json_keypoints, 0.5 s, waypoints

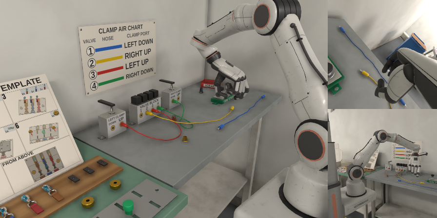R 540 -298 66, -1 0 -100, -87 -48 1, 12, tips 25 43 154, 25 90 156, 9 62 105, -14 57 94, -30 56 84. Base. Camera -99 674 479, 69 -62 -38, -67 -74 0
{"arm": {"points": [541.2, -297.7, 186.3, 553.8, -290.2, 66.1, 525.9, -305.6, 66.5], "thumb": [24.8, 43.0, 154.2], "index": [25.0, 90.4, 156.4], "middle": [8.8, 61.8, 105.3], "ring": [-14.0, 56.9, 93.7], "little": [-30.2, 55.8, 84.2]}, "base": [0.0, 0.0, 0.000]}

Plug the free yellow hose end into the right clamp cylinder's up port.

{"arm": {"points": [536.1, -310.6, 160.1, 550.0, -304.6, 40.0, 521.3, -318.5, 40.2], "thumb": [24.9, 42.9, 154.2], "index": [24.9, 90.5, 156.3], "middle": [8.7, 61.8, 105.4], "ring": [-14.0, 56.3, 93.4], "little": [-29.8, 55.9, 84.3]}, "base": [-0.2, 0.2, 0.000]}
